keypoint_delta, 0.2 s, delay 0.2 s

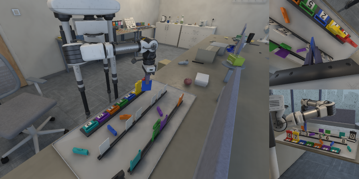R 85 390 660, 0 100 0, -19 0 98, 7. Base. Camera 567, 1 56 83, 100 -2 0

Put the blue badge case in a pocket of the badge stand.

R444516521510501513489501492 B500500500
